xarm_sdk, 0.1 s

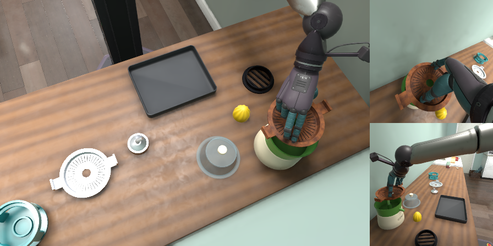R 746 251 207, 28 16 -95, 57 -82 3, 94, tips 15 -5 125, 24 106 124, 7 102 126, -10 40 66, -21 39 60. Camera 864 -156 847, -32 20 -92, 42 91 5
arm.set_servo_cartesian([745.9, 250.6, 207.0, 178.1, -18.4, 35.7])
arm.set_gripper_position(833)
arm.move_thumb(15.1, -5.5, 124.9)
arm.move_index(23.8, 105.6, 124.4)
arm.move_middle(6.6, 101.5, 126.1)
arm.move_ring(-9.7, 40.4, 66.2)
arm.move_little(-21.1, 38.6, 60.0)

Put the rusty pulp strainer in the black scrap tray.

arm.set_servo_cartesian([686.7, 215.6, 207.2, 178.1, -18.3, 33.2])
arm.set_gripper_position(845)
arm.move_thumb(20.0, -34.3, 112.6)
arm.move_index(23.6, 106.5, 124.3)
arm.move_middle(5.7, 137.5, 113.1)
arm.move_ring(-9.7, 40.5, 65.9)
arm.move_little(-20.8, 38.5, 60.0)
